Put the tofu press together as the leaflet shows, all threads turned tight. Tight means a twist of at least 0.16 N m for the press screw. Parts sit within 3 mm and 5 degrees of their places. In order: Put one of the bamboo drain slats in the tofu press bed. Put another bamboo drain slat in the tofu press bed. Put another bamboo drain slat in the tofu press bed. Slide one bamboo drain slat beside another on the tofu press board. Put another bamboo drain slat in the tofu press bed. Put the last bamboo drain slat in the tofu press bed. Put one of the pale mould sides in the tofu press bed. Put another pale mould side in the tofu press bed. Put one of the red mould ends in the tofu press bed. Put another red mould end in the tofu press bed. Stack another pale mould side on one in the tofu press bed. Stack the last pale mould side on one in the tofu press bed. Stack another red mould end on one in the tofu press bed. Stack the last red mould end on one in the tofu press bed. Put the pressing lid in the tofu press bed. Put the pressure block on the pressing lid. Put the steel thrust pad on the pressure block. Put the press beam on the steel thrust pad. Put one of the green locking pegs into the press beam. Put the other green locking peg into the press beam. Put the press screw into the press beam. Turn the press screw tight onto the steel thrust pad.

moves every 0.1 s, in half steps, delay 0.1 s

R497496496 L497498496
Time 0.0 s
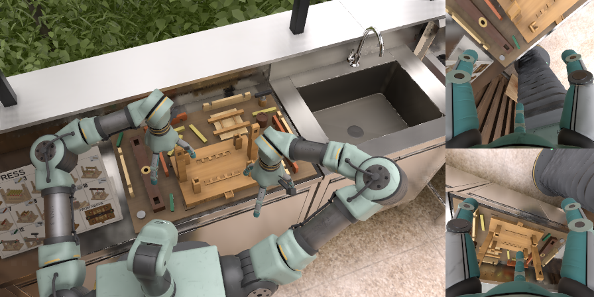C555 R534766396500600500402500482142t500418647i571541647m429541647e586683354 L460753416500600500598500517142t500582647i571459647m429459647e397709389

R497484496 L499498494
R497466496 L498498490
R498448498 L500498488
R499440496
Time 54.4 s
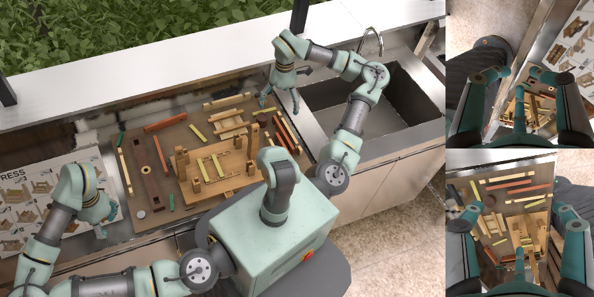C555 R554771489504600491465493407134t500424647i564537648m436537648e616725469 L419760367499600500404499527036t500527647i522487647m478487646e399725304

R492620590493532493500
R492622592493534495500
R494622591493534495500
R494620591493532495500
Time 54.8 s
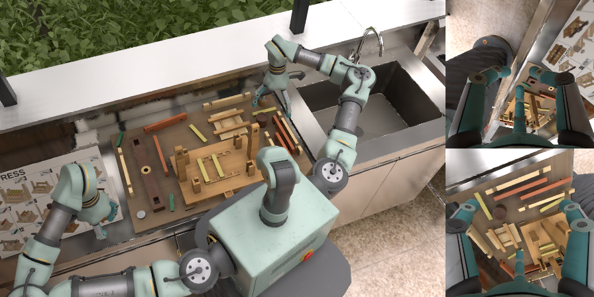C555 R552789503506599486449491414141t500421646i568539647m432539647e608733474 L418760367499600500404499527036t500527647i522487647m478487646e399725304

R493618586493530495500
R492616580495528495500
R494608562497522495500
R496598542498516498500
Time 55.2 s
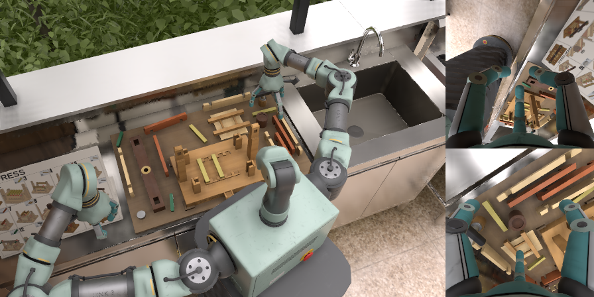C555 R551808516507598480436489424141t500421646i568539647m432539647e597741478 L419760367499600500404499527036t500527647i522487647m478487646e399725304

R500582522
R500564508
R502540502502502500500
R500520498
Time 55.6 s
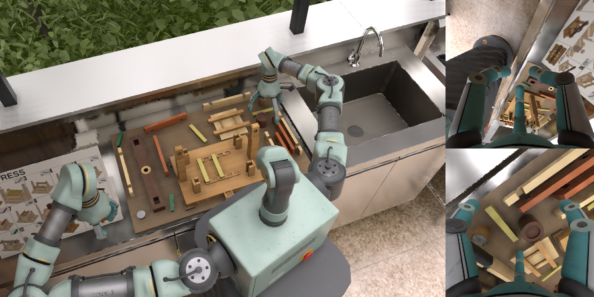C555 R551819519506598480433489426141t500421646i568539647m432539647e593748478 L419760366499600500404499527036t500527647i522487647m478487646e399725304

hold
hold
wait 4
R500510498
R498522498t500506501i497498500m503498500
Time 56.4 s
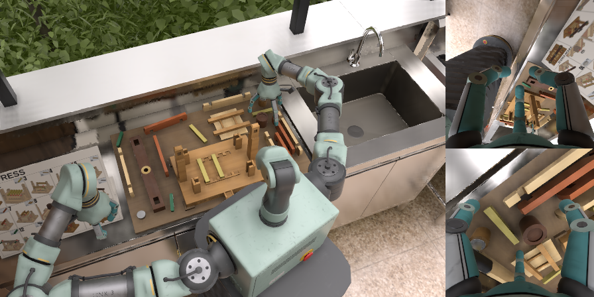C555 R551821519506598480433490426141t500421646i568539647m432539647e593748478 L419760366499600500404500527036t500527647i522487647m478487646e399725304

R498534498t500513501i490494500m510494500
R498534498500500498500i490494500m510494500
R500524498t500509500i492495500m509495500
Rt500497500i499500500m501499500
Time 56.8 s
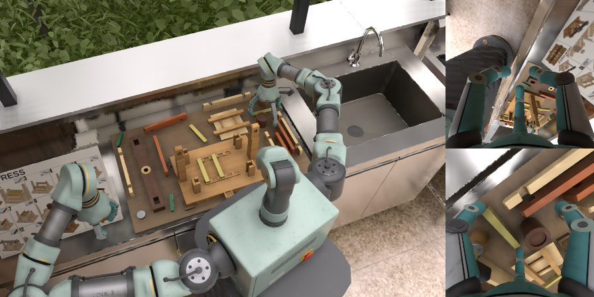C555 R551825520507598480433490427120t500432647i558534647m441535647e591751478 L418760367499600500404500527036t500527647i522487647m478487646e399725304

R503508496t500498501i500500501m501497502
hold
Rt500505501i496498501m504496501
Ri496498500
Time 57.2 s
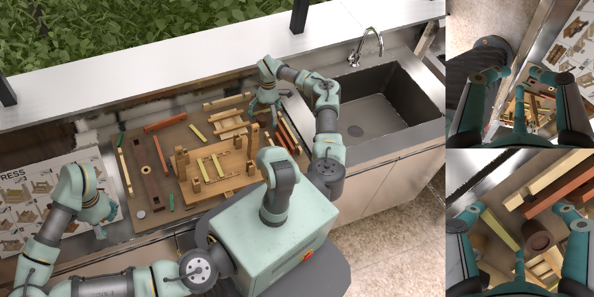C555 R551827519507598480433490426122t500429647i558533648m440535648e591752478 L418760367499600500404500527036t500527647i522487647m478487646e399725304

Rt500505500
Rm503496500
R500492498t500503500m503495501
R500476498
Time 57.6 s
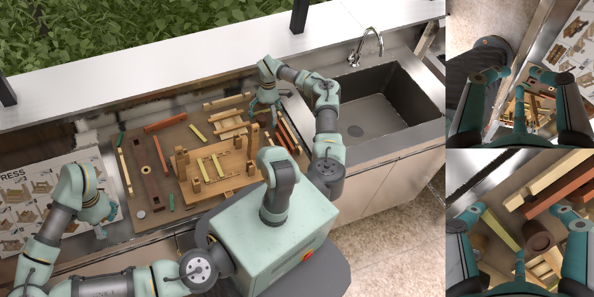C555 R551827519507598480433490426118t500430647i554531648m441535647e591752478 L419760366499600500404500527036t500527647i522487647m478487646e399725304

R495458497500498500500
R474442487500486500500
R446436475498472500500
R417434465498458500500
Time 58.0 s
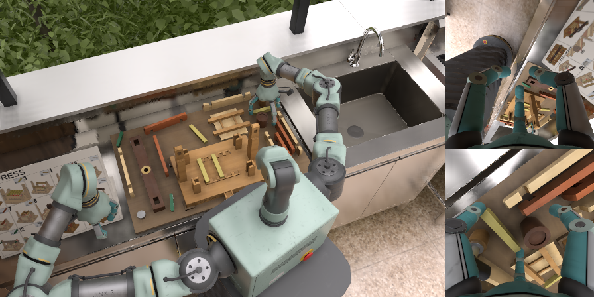C555 R549821519508598481435490424118t500430647i554531648m440535647e590748479 L419760367499600500404499527036t500527647i522487647m478487646e399725304

R402434460498450500500
R394434457500448500500
R395436455500446500500
R395440453500446500500
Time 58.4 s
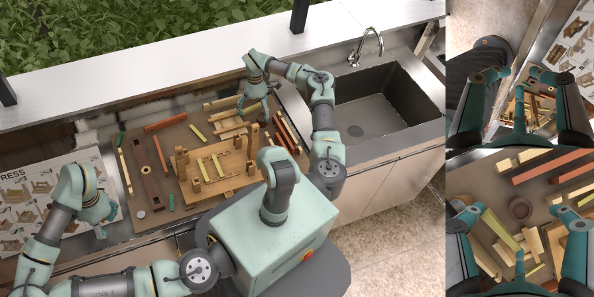C555 R535812513513598483456490411118t500430647i554531648m440535647e581742480 L418760367499600500404500527036t500527647i522487647m478487646e399725304

R402444450498446498500
R407450445498446500500
R416458440498446500500
R424468432500446500500
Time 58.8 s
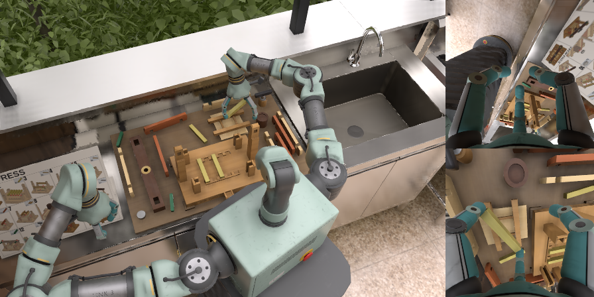C555 R519804506518597486483489402118t500430647i554531648m440535647e570736480 L418760366499600500404500527036t500527647i522487647m478487646e399725304

R431476427500446500500
R443484419500446500500
R450492413498446500500
R460502406498446500500
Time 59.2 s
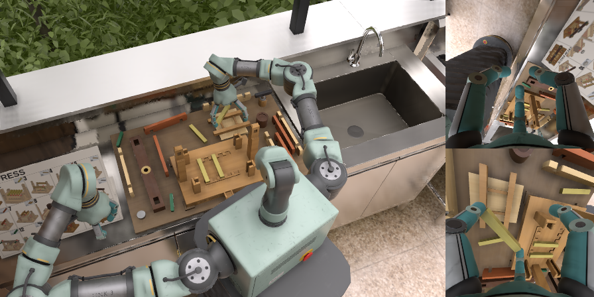C555 R509800497521597491509489401118t500430647i554531648m440535647e564734480 L418760366499600500404500527036t500527647i522487647m478487646e399725304

R467510400498446500500
R476520395500446500500
R481526390500446500500
R486530387500446500500
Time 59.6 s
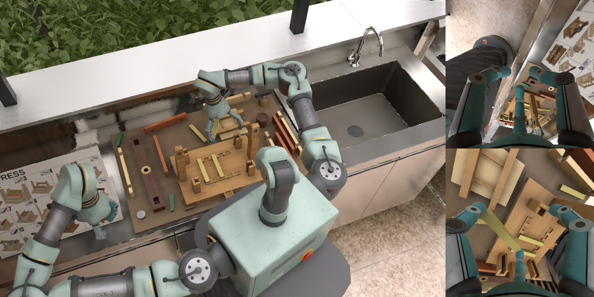C555 R503802480523597498540489409118t500430647i554531648m440535647e559734479 L418760366500600500404500527036t500527647i522487647m478487646e399725304

R489530384498446500500
R489532384498446500500
R491536390498448500500
R492544415498460500500
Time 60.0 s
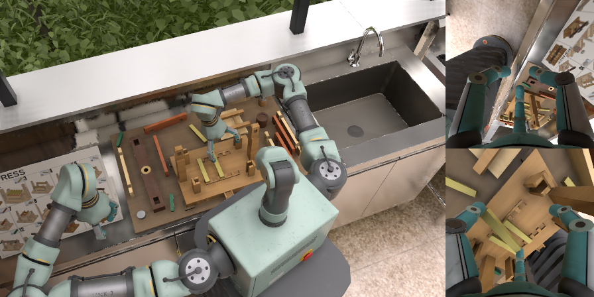C555 R501806465523597504561489422118t500430647i554531648m440535647e555735478 L418760366500600500404500527036t500527647i522487647m478487646e399725304

R497548444498474500500
R500540471
hold
R503508496
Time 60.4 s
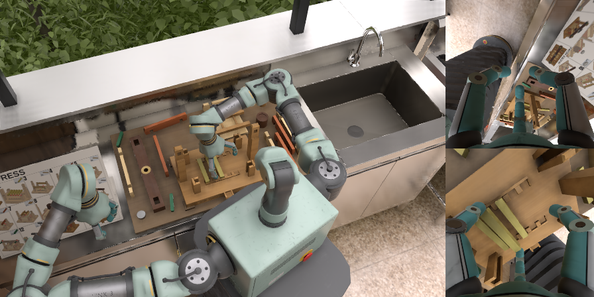C555 R500814454523597507575488435118t500430647i554531648m440535647e549741477 L418760366500600500404500527036t500527647i522487647m478487646e399725304

hold
hold
hold
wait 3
R504498501
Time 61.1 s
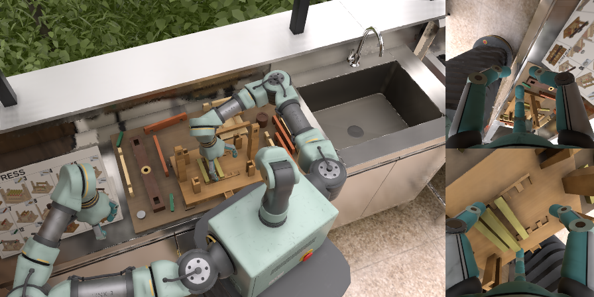C555 R500815454523597507575487435118t500430647i554531648m440535647e549741477 L418760366500600500404500527036t500527647i522487647m478487646e399725304

R505498503
hold
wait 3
R502504500502498502500
R502510500503498507500
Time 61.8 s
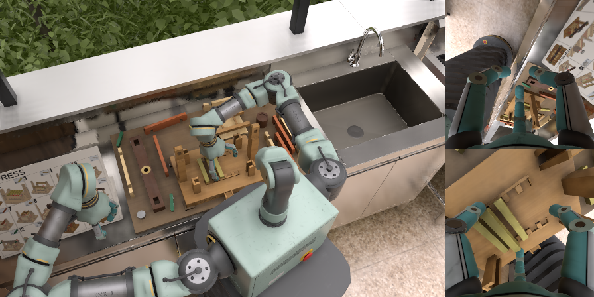C555 R500815454523597507575487435118t500430647i554531648m440535647e550741477 L418760366500600500404500527036t500527647i522487647m478487646e399725304

R502516500504498509500
R502516498504498509500
R502514498
R503512496503498505500
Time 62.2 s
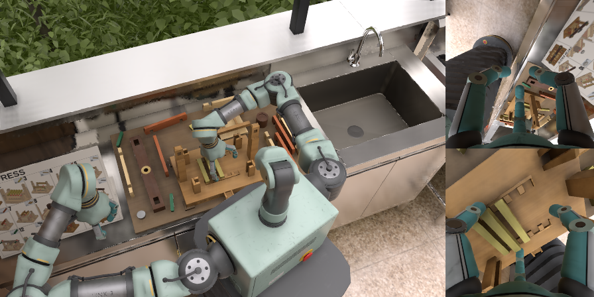C555 R500817455519598509576492435118t500430647i554531648m440535647e551743477 L418760366500600500404500527036t500527647i522487647m478487646e399725304

R505508497
R505504495
R505502497500500500500
R503500496498500500500
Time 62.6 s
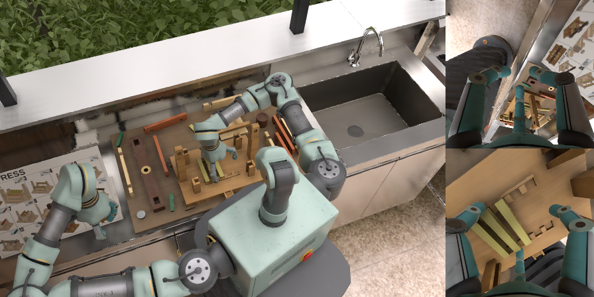C555 R500819454517598511576494436118t500430647i554531648m440535647e551744477 L418760366500600500404500527036t500527647i522487647m478487646e399725304

R502502498496500497500
hold
hold
hold
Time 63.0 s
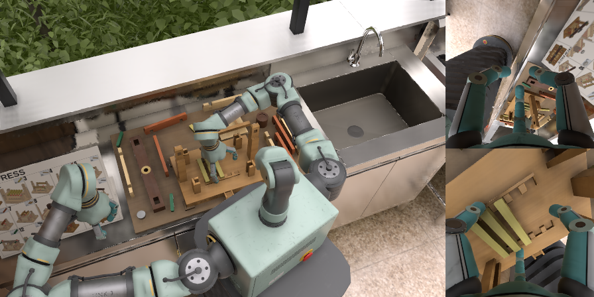C555 R500819454518598509576492436118t500430647i554531648m441534647e551744477 L418760366500600500404500527036t500527647i522487647m478487646e399725304

R502500500500500500500
Rt500503500m502496500
Rt500501500m501499500
Rt500499500i501500500m499500500
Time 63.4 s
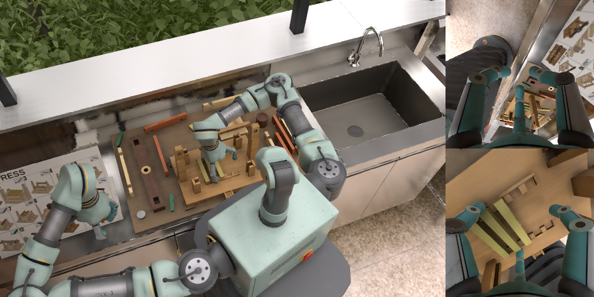C555 R500819454518598508576491436119t500429646i554531648m441535647e551744477 L418760366500600500404500527036t500527647i522487647m478487646e399725304

R504498499t500498500i502501500m498501500
Rt500496500i504502500m497501500
Rt500496500i505503500m496502500
Rt500495500i509505500m492504500
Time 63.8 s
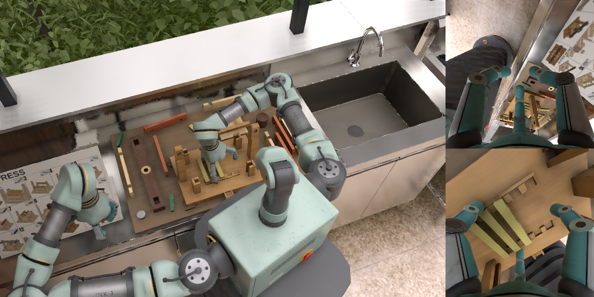C555 R500819454519598508576491436124t500426646i556533648m438536647e551744477 L418760366500600500404500527036t500527647i522487647m478487646e399725304

Rt500497500i508505499m494503500
Rt500499500i506504499m498500500
Ri503502499
hold
hold
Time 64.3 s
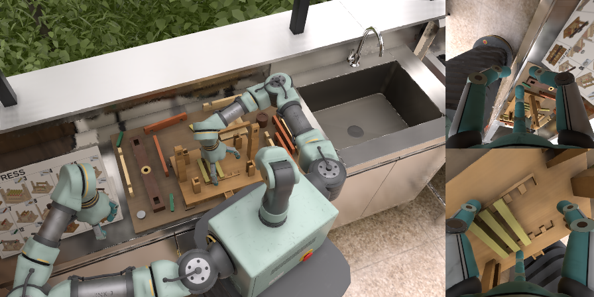C555 R500819454519598509576491436138t500423646i566538647m433538647e551744477 L418760366500600500404500527036t500527647i522487647m478487646e399725304

Ri501500500
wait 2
R502486500 L510472502500502500500
R502474500 L519452508502508500500t500503500i504498500m496498501
R502456500 L544450523505520503500t500507500i507496500m493496501
R504440499 L571466541509534504500t500503500i503498500m497498501
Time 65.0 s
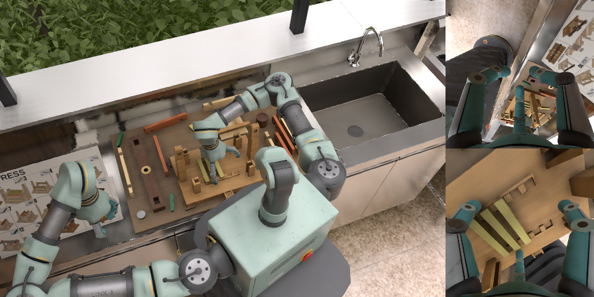C555 R500817454518598509576491436138t500423646i566538647m433538647e551742477 L420755367499600501405499530042t500530647i525485647m475486647e399723306

R504418499 L593486553513544507500t500506500i506497500m494496500
R504396501 L604500561513550505500
R504382499 L608506562515552505500i504498500
R504374499 L608508562513552505500
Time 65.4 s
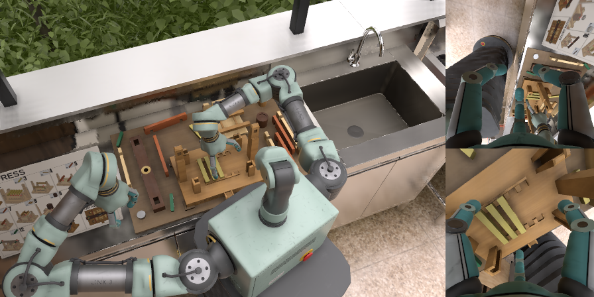C555 R500803454518598509576492436138t500423646i566538647m433538647e552733478 L434754376497600508415493552054t500535647i530483647m470482647e397721320

R510370500 L608508562515552505500
R520368502500500502500 L608508562515552505500
R544372507497500504500 L610508563515552505500
R567380511496500507500 L610508563515552505500
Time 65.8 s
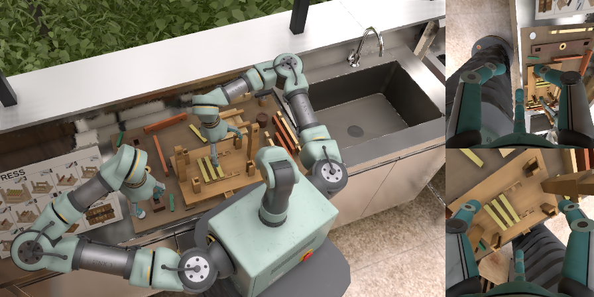C555 R501786454518598509576492436138t500423646i566538647m433538647e554723477 L448755385497599515430487570055t500535647i531482647m469482647e397720334

R595392517496502509500 L610510563513552505500
R616404523494502509500 L610510563515554505500
R632418524494500511500 L608512562515554505500
R640430526494500511500 L606516562515554505500
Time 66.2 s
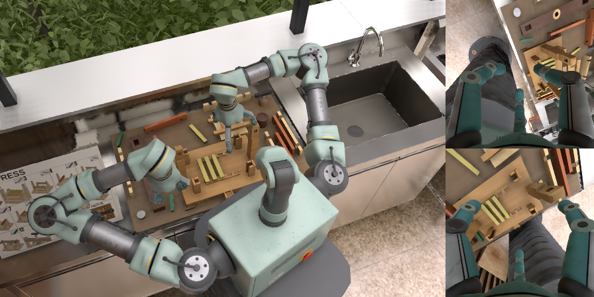C555 R517768458513599506576494435138t500423646i566538647m433538647e576711476 L466757397500597524456478587055t500535647i531482647m469482647e404718359

R646446527493500513500 L606520562513552505500
R648458527493500513500 L606524562513552505500
R649472528493502513500 L604530561515552505500
R648482527493500513500 L604534561515552505500
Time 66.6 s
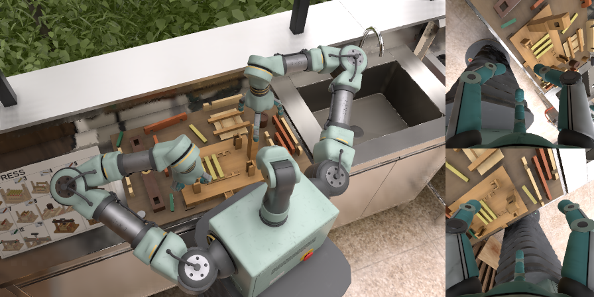C555 R539761463505600503576498436138t500423646i566538647m433538647e605712471 L483761407505595530482471594055t500535647i531482647m469482647e413718376

R628490521 L604540561515552505500
R601494516496500507500 L604544561515552505500
R562496508 L602550561515552505500
L600554561515552505500
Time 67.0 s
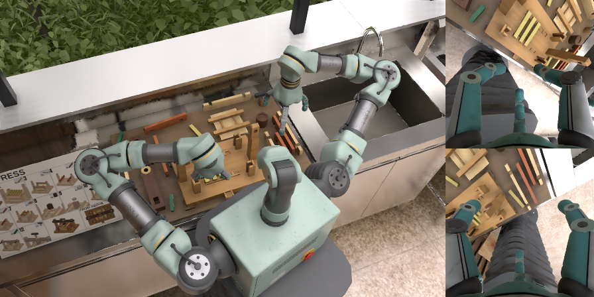C555 R557760466500600500576500435138t500423646i566538647m433538647e624719463 L499768417511593535509464593055t500535647i531482647m469482647e424722390

L600558561516552503500
L600562561516554503500
L602566561515554505500
L602568559515552505500
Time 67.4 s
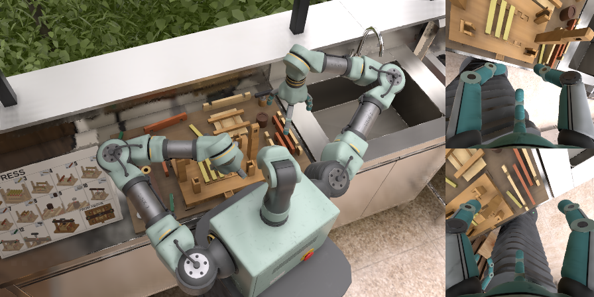C555 R558760466500600500576500435138t500423646i566538647m433538647e625719462 L515777427519591538535458583055t500535647i531482647m469482647e434728400

L604568560515552505500
L604568561515552505500
L602568561517552505500
L602568563517552505500
